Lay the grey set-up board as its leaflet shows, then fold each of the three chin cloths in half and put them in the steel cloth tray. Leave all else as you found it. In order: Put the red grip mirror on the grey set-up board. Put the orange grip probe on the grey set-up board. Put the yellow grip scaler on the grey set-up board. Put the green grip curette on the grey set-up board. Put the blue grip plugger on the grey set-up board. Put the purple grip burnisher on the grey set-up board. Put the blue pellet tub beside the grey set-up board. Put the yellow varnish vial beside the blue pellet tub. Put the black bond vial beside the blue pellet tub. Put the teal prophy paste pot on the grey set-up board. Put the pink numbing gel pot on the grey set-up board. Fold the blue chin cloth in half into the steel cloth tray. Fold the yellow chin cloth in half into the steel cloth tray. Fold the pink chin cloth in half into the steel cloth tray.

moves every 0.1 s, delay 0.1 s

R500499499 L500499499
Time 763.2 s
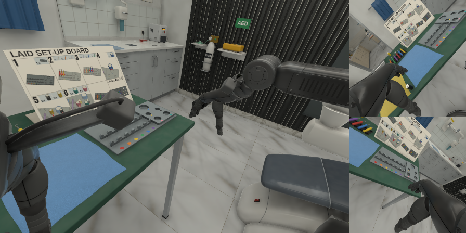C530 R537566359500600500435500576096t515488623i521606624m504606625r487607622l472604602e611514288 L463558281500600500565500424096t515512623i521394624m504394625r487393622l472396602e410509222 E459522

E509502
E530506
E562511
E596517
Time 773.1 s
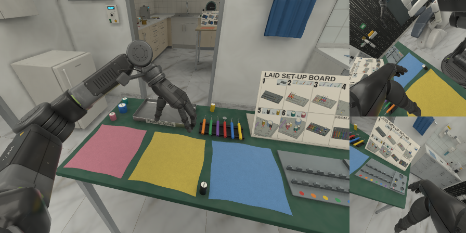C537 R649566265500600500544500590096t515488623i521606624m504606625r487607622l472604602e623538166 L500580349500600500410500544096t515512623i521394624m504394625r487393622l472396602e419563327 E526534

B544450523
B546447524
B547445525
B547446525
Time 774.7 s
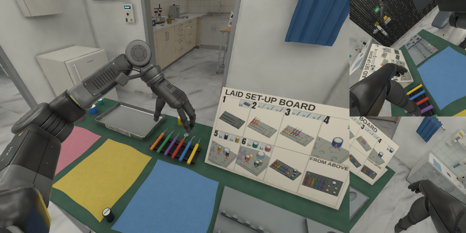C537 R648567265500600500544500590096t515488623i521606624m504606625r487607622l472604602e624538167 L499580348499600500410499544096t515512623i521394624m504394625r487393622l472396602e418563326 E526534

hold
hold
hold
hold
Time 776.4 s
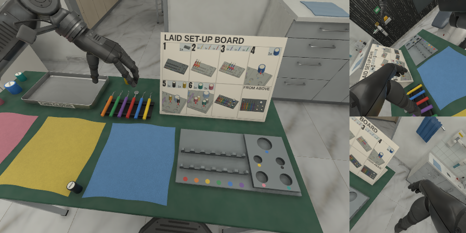C551 R626561316500600500510500599096t515488623i521606624m504606625r487607622l472604602e638532217 L458574343499600500400500510096t515512623i521394624m504394625r487393622l472396602e390557295 E506549

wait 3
Lr500504501
Li501500500m501500500r500524499l501512505
Li502500500m502500500r501557481l505543504
Li502500500r502558455l507562480
Lr502535451l505547456
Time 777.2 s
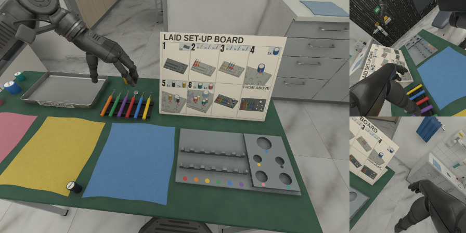C551 R626561316500600500510500599096t515488623i521606624m504606625r487607622l472604602e638532217 L458574343499600500400500510096t515512623i522395624m505394625r487426619l474415609e390557295 E506549

Lr501509470l502519460
Ll501501480
Lr501500498l500499492
L499500500t500496501i500507501m500504500r500499496
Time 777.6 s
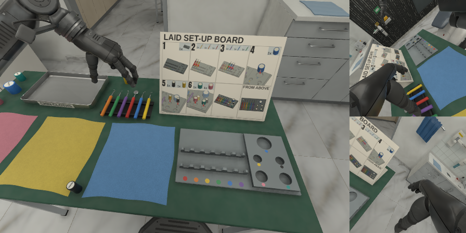C551 R626561316500600500510500599096t515488623i521606624m504606625r487607622l472604602e638532217 L458574343500600500400500510096t515512623i523394624m506394625r490460570l478462564e390557295 E506549

L499502501t500491501i500513501m500510500l500500497
L499504502t500489501i501514500m500512500r500500497
L499508503t500487500i501511500m500512500
L499511505t500488500i500512500m500512500
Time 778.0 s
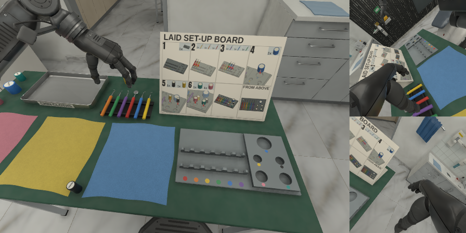C551 R626561316500600500510500599096t515488623i521606624m504606625r487607622l472604602e638532217 L458575344500600500400500510083t515503624i523408625m506403625r490460567l478461560e390558295 E506549

L499513506t500488500i500513500m500512500
L499514507t500487500i500512500m500512500
L498514507t500489500i500512500m500512500
L498514506t500490500i500512500m500512500
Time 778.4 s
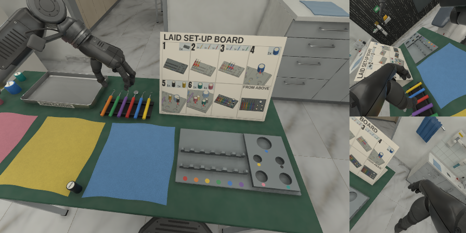C551 R626561316500600500510500599096t515488623i521606624m504606625r487607622l472604602e638532217 L458580346499600500400500510052t515488624i524423625m506419625r490460566l478461559e391560296 E506549

L499514506t500491500i500505500m500512500
L499513506t500490500i500504500m501505500
L498513506t500497500m501505500
L498514506t500496500
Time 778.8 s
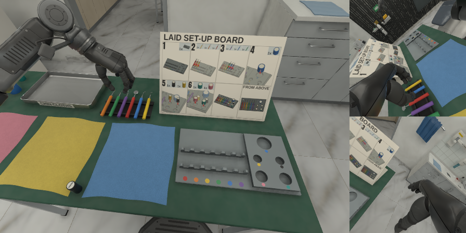C551 R626561316500600500510500599096t515488623i521606624m504606625r487607622l472604602e638532217 L458586349500600500400500510028t515475624i524433625m506433625r490460566l478461559e392562296 E506549

L499514506t500497499i500503499m500503499
L499513506t500499500i500501500m500501500
L499513506500501500500t500499500i500499500m500499500
L498514507i500499500m500499500
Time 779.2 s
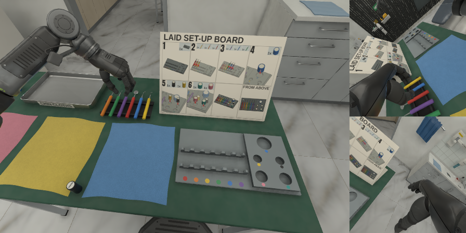C551 R626561316500600500510500599096t515488623i521606624m504606625r487607622l472604602e638532217 L457592352500600500400500510021t515472624i524436625m507436625r490460566l478461559e393565296 E506549

L498513506
L499513506
L499513506
L499513506
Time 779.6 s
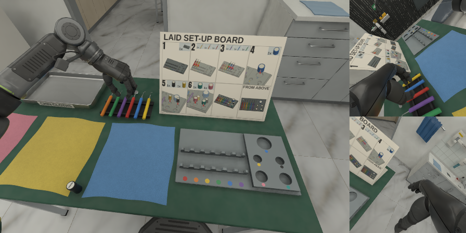C551 R626561316500600500510500599096t515488623i521606624m504606625r487607622l472604602e638532217 L457598355499600500401500511022t515472624i524435625m507435625r490460566l478461559e395567297 E506549

L498513506
L498514506
L499514506e503502502
L499513506
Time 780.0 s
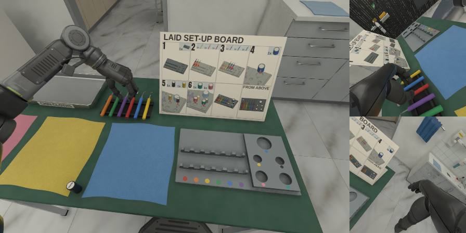C551 R626561316500600500510500599096t515488623i521606624m504606625r487607622l472604602e638532217 L457604357500600500401500511022t515472624i524435625m507435625r490460566l478461559e396569298 E506549

L499510506
L499509504
L499506502500500499500
L499503501
